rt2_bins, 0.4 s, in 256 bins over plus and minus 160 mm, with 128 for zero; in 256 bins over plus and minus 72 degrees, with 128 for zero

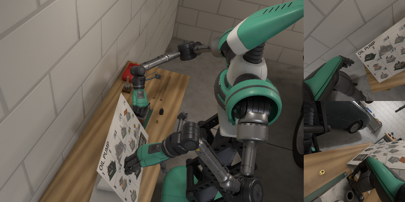R 425 -33 87, 0 1 -100, -32 95 1, 3, tips 16 33 124, 16 58 124, 7 44 65, -9 41 58, -22 40 52. L 373 466 342, 0 0 -100, -100 0 0, 96, tips 15 12 123, 21 -106 124, 4 -106 125, -13 -107 122, -28 -104 102. Base. Camera 390 1023 1132, 0 -74 -67, -99 -9 11

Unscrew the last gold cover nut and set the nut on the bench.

0 128 127 128 128 128 84 248 128 128 128 128 128 128 128 128 128 128 128 128 128 128 128 128 128 128 128 128 128 0 128 128 128 128 128 128 128 128 128 128 128 128 128 128 128 128 128 128
